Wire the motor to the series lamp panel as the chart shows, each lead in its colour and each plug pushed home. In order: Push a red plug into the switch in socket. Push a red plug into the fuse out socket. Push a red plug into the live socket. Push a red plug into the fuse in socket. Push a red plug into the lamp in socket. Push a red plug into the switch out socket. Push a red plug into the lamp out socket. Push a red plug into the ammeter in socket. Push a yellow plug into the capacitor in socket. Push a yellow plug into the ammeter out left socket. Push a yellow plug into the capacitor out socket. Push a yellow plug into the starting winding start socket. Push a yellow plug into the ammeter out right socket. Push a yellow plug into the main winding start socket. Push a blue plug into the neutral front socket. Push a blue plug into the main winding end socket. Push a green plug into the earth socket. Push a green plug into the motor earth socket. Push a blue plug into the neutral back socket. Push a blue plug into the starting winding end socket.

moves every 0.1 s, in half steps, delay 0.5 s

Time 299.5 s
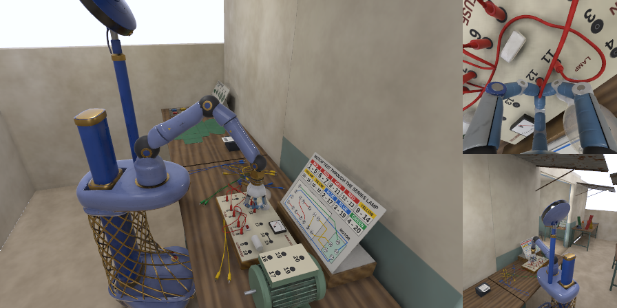C529 R531708497500600500589500546004t500489631i508505631m493505631e477591524

R501454502
R500440509500492500500
R501434520500480500500
R505436538500462500500
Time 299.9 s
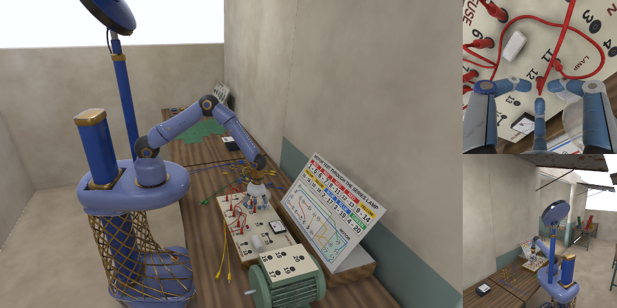C529 R531705497500600500589500546029t500477633i519511633m481511633e476589524

R510446556501448502500
R511464571501434502500e482486521
R511486580500424500500
R510510583500420500500
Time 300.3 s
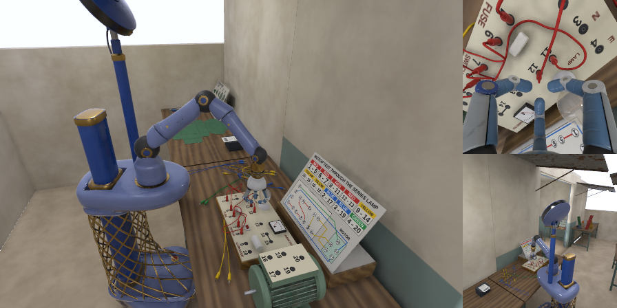C529 R531695498500600500587500550028t500478633i519511633m481511633e471583525

R511528585500420500500
R511542585500420500500
R511552585500420500500
R510560583501422502500
